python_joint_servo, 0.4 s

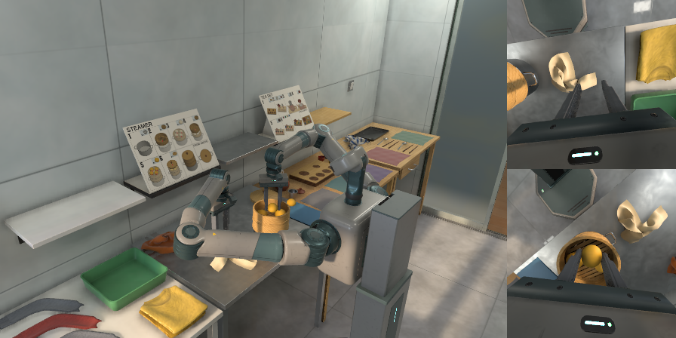R joints 116 20 -94 114 115 -85 135, 463 -20 215, 0 0 -100, 68 73 -1, 48. L joints 102 54 -81 119 -74 103 -110, 500 279 197, -1 0 -100, -4 100 0, 50. Torso joints 596. Base. Camera -549 1257 1126, 61 -68 -40, -74 -67 1
right.servo_j([2.029, 0.354, -1.640, 1.997, 2.000, -1.486, 2.355])
right.gripper.move(0.048)
left.servo_j([1.778, 0.939, -1.405, 2.072, -1.296, 1.800, -1.921])
left.gripper.move(0.050)
torso.move(0.596)
base.move(0.000, 0.000, 0.000)

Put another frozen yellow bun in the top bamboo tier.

right.servo_j([2.001, 0.352, -1.661, 2.021, 1.961, -1.460, 2.374])
